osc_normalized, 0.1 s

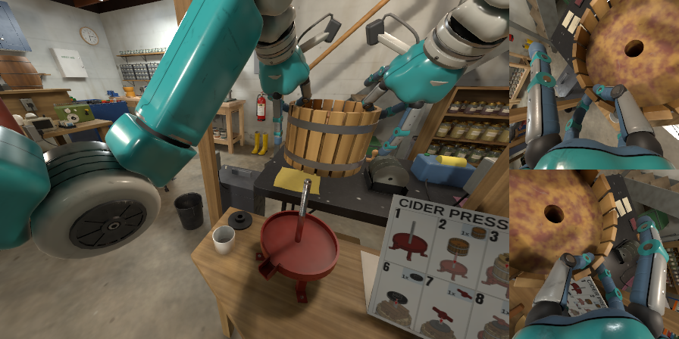R 554 -102 1173, 68 18 -71, 26 -97 0, 2, tips 0 -9 123, 76 0 122, 0 7 123, -75 0 122. L 555 59 1179, 68 -17 -72, -25 -97 -1, 2, tips 0 7 122, 82 0 119, 0 -9 123, -82 0 119. Base. Head 16 28. Camera 168 28 1233, 85 24 -47, 28 -96 0

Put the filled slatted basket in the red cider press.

[-0.002, 0.000, 0.001, 0.000, 0.000, 0.000, 1.00, 0.000, 0.000, 0.000, 0.000, 0.000, 0.000, 0.000, 0.000, 0.000, 0.000, 0.000, 0.000, -0.002, -0.002, 0.001, 0.000, 0.000, 0.000, 1.00, 0.000, 0.000, 0.000, 0.000, 0.000, 0.000, 0.000, 0.000, 0.000, 0.000, 0.000, 0.000, -0.011, 0.006, -0.023, 0.000, 0.000]
